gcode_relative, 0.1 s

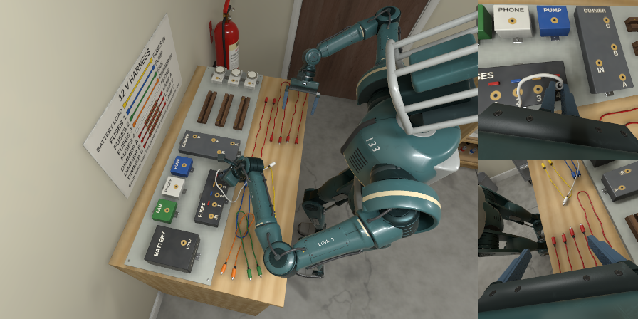R 305 -274 150, 4 62 -79, 100 -9 -2, 110. L 545 57 74, 53 -20 -82, -34 -94 1, 12. Base. Camera 386 553 1019, 10 -52 -85, -98 -21 1

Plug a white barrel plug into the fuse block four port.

T2 G91 G1 X1.2 Y-0.3 Z-1.1 A0.2 B0.0 C0.0 S0.0
